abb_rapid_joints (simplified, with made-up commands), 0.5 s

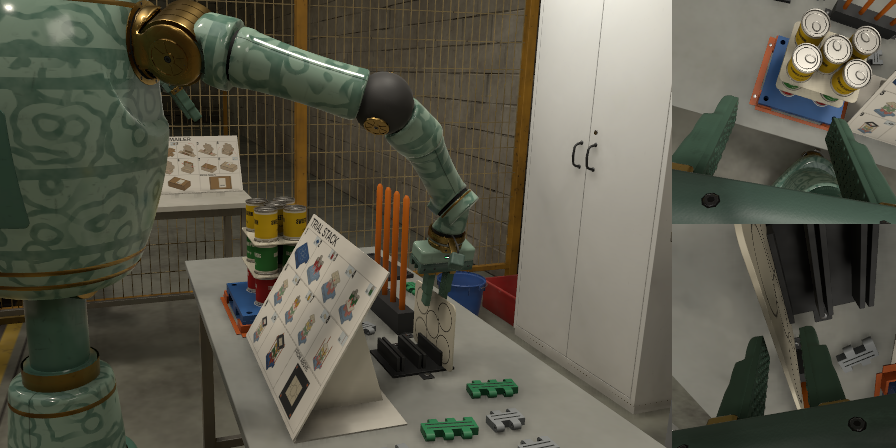R joints 27 77 -67 63 127 -49 -50, 320 -613 129, 20 13 -97, -53 85 0, 24. L joints 93 22 -85 105 97 -77 -126, 461 -40 462, 34 -45 -83, -80 -60 0, 66. Torso joints 567. Base. Camera -891 -700 563, 95 23 -23, 23 -97 1
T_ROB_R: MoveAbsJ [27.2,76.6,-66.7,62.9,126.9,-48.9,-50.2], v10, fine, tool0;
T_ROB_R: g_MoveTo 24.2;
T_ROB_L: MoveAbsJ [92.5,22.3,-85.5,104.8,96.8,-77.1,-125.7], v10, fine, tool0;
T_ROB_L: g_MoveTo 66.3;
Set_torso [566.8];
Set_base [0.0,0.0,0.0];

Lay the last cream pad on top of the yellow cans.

T_ROB_R: MoveAbsJ [27.5,79.1,-66.5,66.2,126.3,-49.2,-48.1], v30, fine, tool0;
T_ROB_R: g_MoveTo 0.4;
T_ROB_L: MoveAbsJ [92.5,22.4,-85.5,104.9,96.8,-77.1,-125.6], v10, fine, tool0;
Set_base [-0.2,0.1,0.0];
